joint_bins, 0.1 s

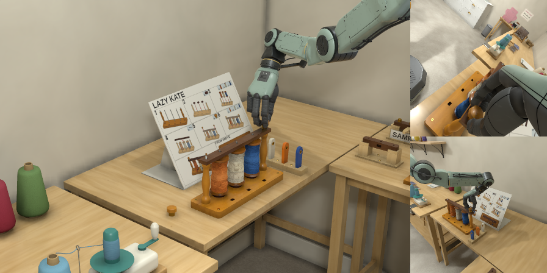R joints 13 45 39 30 -106 -125, 643 -41 200, 0 0 -100, -42 91 0, 23, tips 19 34 149, 31 76 151, 8 77 150, -14 48 79. Torso joints 832. Base. Camera -879 1332 1013, 74 -55 -39, -59 -80 1

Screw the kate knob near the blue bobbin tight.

128 128 128 128 128 128 16 128 134 127 128 124 127 128 128 128 128 128 127 128 128 128 128
